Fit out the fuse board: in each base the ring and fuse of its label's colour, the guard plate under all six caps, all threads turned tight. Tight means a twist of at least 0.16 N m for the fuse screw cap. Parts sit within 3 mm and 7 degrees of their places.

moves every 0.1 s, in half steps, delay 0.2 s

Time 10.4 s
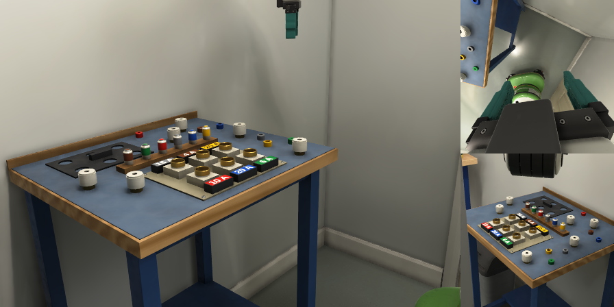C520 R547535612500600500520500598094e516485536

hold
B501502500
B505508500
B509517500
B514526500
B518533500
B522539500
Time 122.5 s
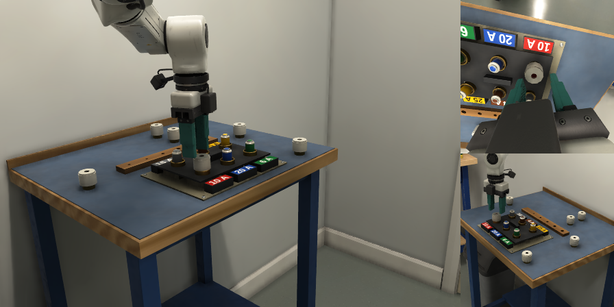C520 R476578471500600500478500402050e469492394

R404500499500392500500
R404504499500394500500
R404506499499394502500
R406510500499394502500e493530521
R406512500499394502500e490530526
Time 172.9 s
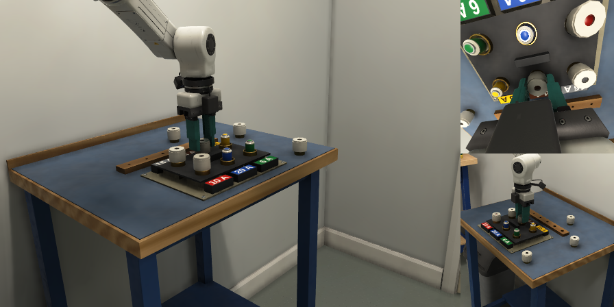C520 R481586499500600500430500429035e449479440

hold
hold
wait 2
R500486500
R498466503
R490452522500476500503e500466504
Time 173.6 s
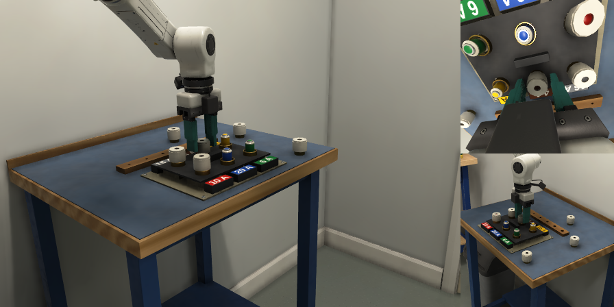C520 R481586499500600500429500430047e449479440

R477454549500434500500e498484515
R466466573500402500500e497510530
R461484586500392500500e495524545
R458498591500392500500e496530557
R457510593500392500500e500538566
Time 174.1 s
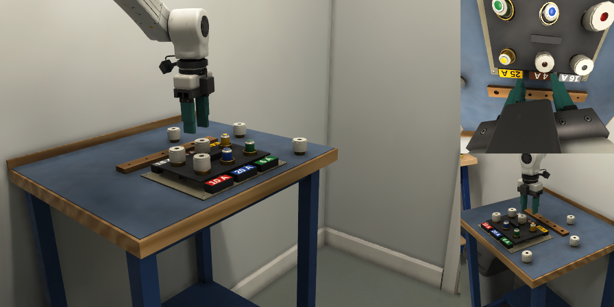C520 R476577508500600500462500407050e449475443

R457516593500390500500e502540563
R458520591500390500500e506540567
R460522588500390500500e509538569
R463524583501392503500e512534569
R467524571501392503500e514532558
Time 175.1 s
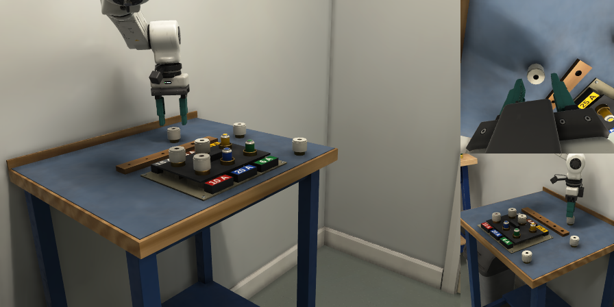C520 R458585549501600499600499499050e453493474

hold
R500516500
R500534500
R501538498
R500526500500500500475
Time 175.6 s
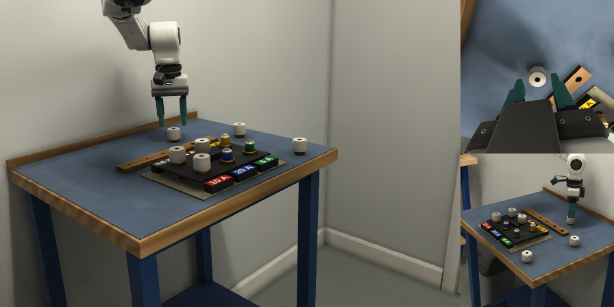C520 R458586550500600500600500503050e453494474

R500514500
hold
hold
hold
hold
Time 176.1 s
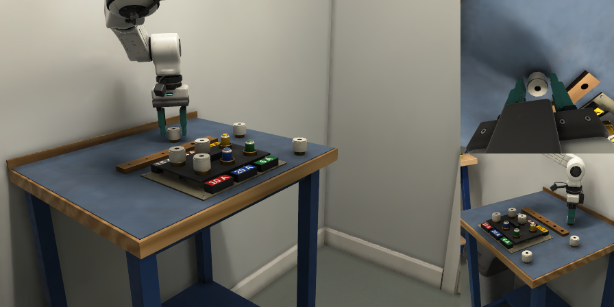C520 R458593550501600500600499503042e454498475

R501496498
R509484491
R519468483499492502500e491470488
R532460467500460500500e487464474
R545462456500424500500e486466463
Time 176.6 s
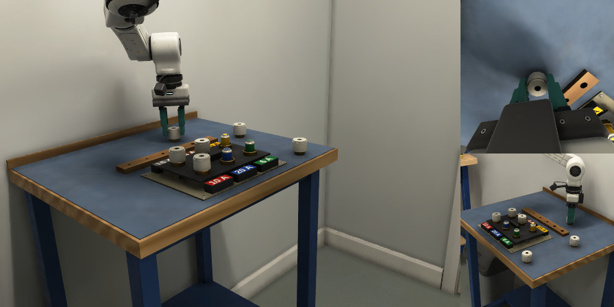C520 R458591549500600500600500503036e453497474

R552464447500406500500e488472456
R559466444499404497500e490478456
R560470442499402497500e492482457
R561472440498402499500e494488458
R562474438498400499500e495492456
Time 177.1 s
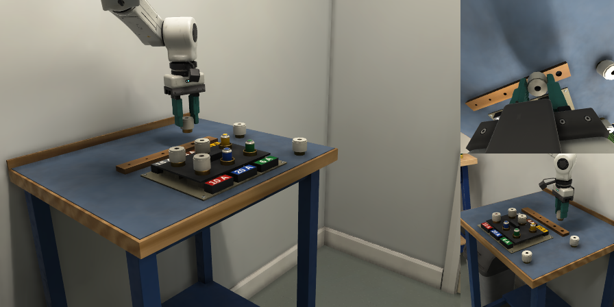C520 R470582537500600501579500562036e450489465

R563476437500398500500e498500455
R561482440500398500500e498506458
R559486444500398500500e501518462
R549494454499396497500e503528465
R536502465499398497500e506536469
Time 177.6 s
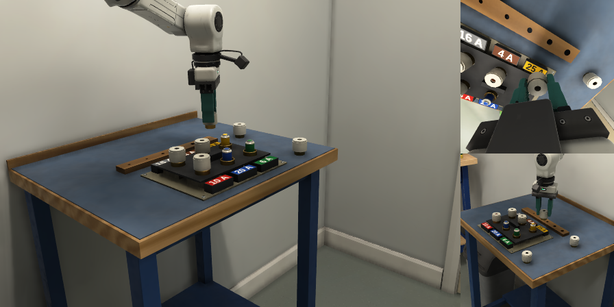C520 R488575520499600500490500600036e449489451

R521510479498428499500
R509512491500468500500
R501508498500492500500
hold
R500500500
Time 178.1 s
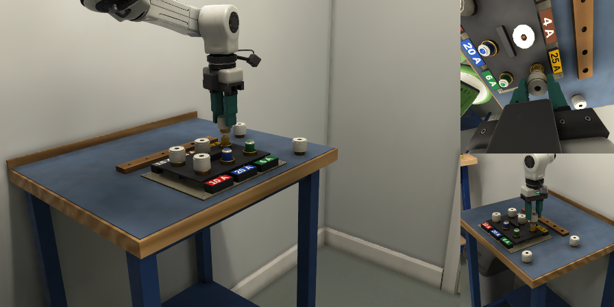C520 R494577513500600500435500576036e450495447

hold
hold
R500510500500490500500
R500524500500476500500
R498530499500478500500
R500528500
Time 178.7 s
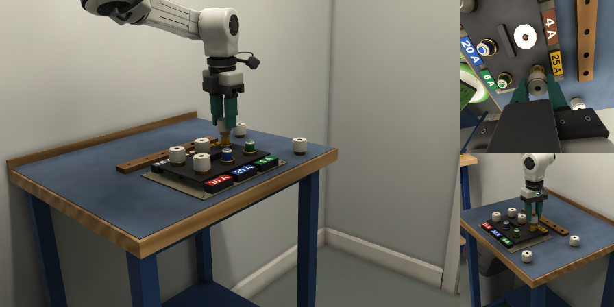C520 R494578513500600500431500572036e450496446

R500520500
R500514500
R500506500500534500500e495482513
R500502500500584500500
R500502500500614500500e489448533
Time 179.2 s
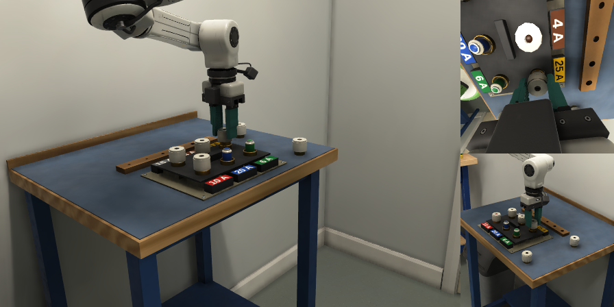C520 R494584513500600500428500569036e452502446

R500502500502622501500
R500502500502622501500e494450536
R500502500502622501500
R500502500502624501500e498454536
R500502500502624501500
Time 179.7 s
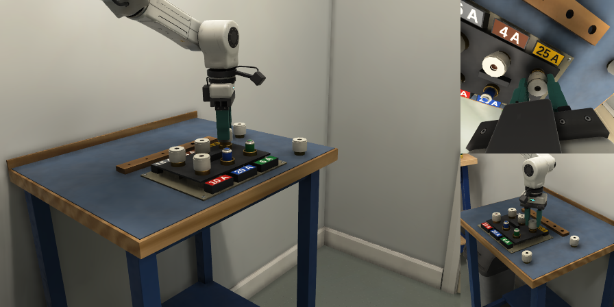C520 R494584513500600500521500598036e449490453

R500502500502622501500e502454538
R500502500502622501500
R500502500500622500500e504460534
R500502500500622500500e506460538
R500502500502622501500
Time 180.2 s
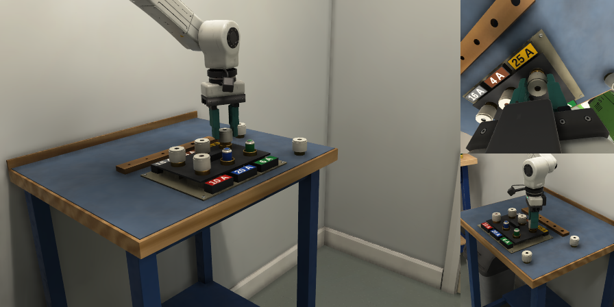C520 R494584513500600500599500512036e450476464

R500502500502622501500e508464534
R500502500500622500500
R500500500500622500500e512466536
R500500500502622501500
R500500500502622501500e515470536
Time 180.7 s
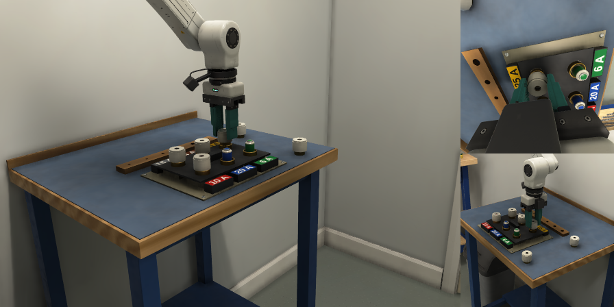C520 R494584513501600500564499423036e451468472

R500500500502622501500
R500500500502624501500e516472534
R500500500502620501500
R500500500502614501500e503496506
R500500500502612501500
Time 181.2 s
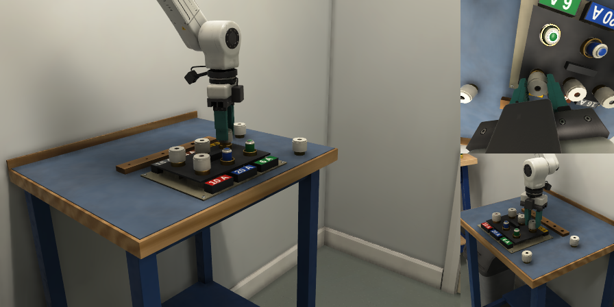C520 R494584513500600499459499409036e455461481

R500500500502612501500e497502494
R500500500500612500500
R500500500501616498500
R500500500500602500510
R500500500500558500507
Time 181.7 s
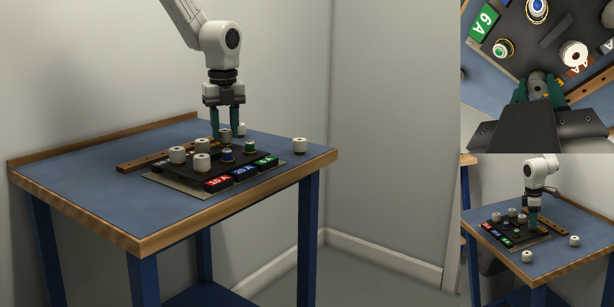C520 R494585513500600500400500499036e457458484

hold
hold
R500500500500482500500e486514476
R502500501500436500500e461566421
R500500500500396500500e452606381
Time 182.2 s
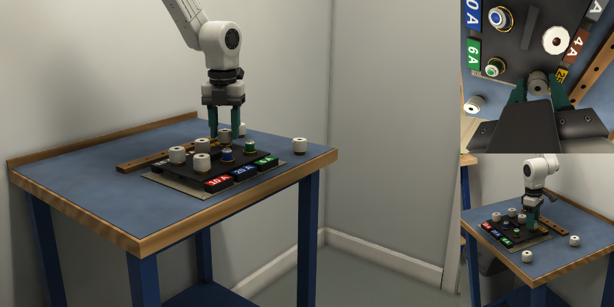C520 R494585513500600500402500520043e457459484

R498498499500380500500e468598397
R499498502500378500500
R502500501500378500500
R500500500500378500500e497536469
R500500500500378500500
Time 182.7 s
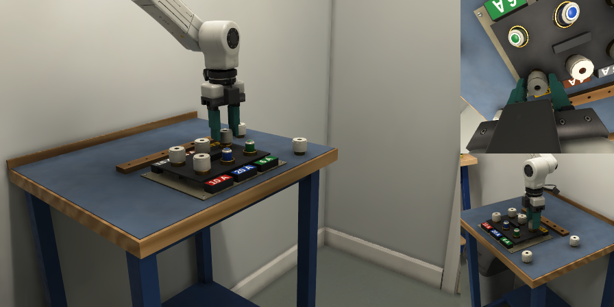C520 R494585513500600499425500434043e449477464

R500500500499376502500
R501500498499376502500e503548470
R500500500500378500500
R502500501500378500500e504544468
R500500500500378500500
